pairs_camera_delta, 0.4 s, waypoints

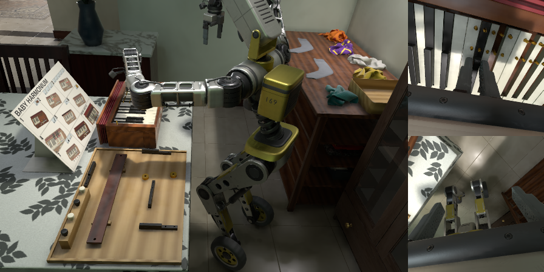R 41 -471 1438, -6 80 60, 57 -47 68, 110. L -317 -169 1368, -6 79 61, -2 -62 79, 13. Base. Camera 824, 6 -80 -60

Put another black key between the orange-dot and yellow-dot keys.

R: position x=+0 y=+0 z=+0 | L: position x=+1 y=-20 z=-15 rotation rx=-0.7 ry=-0.5 rz=-0.2 | base forward=+0 left=+0 turn_left=+0.0
